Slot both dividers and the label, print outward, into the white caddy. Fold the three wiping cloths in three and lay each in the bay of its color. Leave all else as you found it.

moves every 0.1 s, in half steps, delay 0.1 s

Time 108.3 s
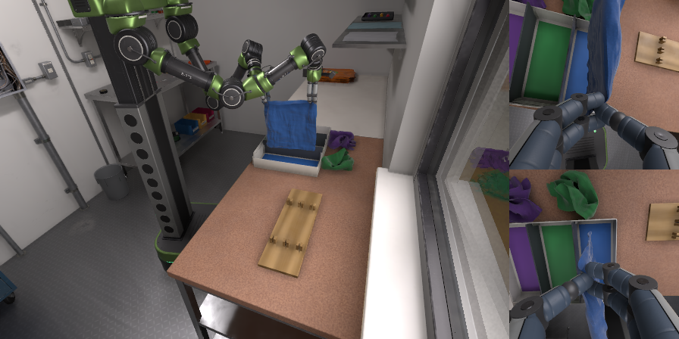C535 R556607527500600500468500405000t500490642i512499644m488498644e472587509 L506610547531592477471487405000t500510642i512502645m488507641e441624601

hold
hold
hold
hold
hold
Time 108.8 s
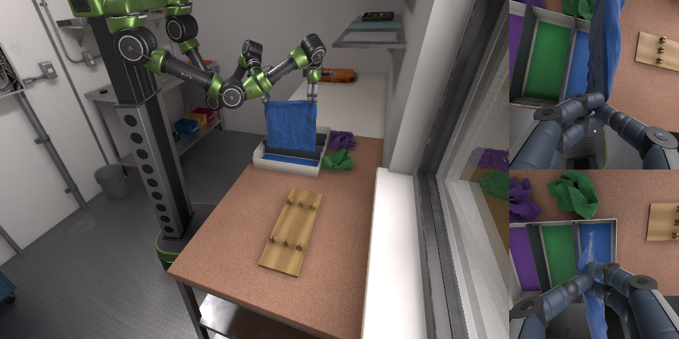C535 R556607527500600500468500405000t500490642i512499644m488498644e472587509 L506610547531592477471487405000t500510642i512502645m488507641e441624601

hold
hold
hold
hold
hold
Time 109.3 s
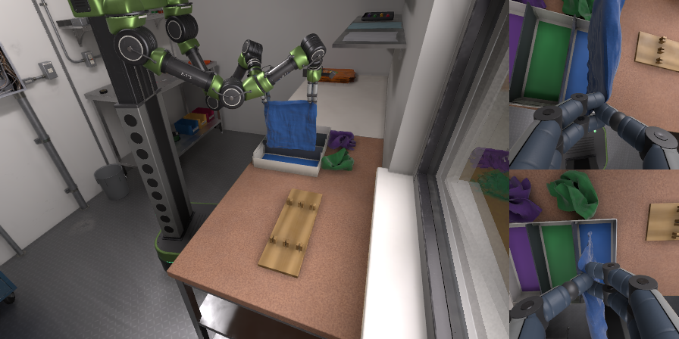C535 R556607527500600500468500405000t500490642i512499644m488498644e472587509 L506610547531592477471487405000t500510642i512502645m488507641e441624601

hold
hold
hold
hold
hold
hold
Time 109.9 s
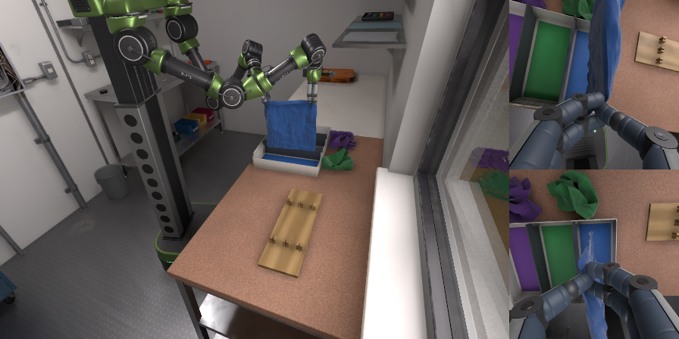C535 R556607527500600500468500405000t500490642i512499644m488498644e472587509 L506610547531592477471487405000t500510642i512502645m488507641e441624601

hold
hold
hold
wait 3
R499506508 L499506508
R499514516 L499514518502502500500
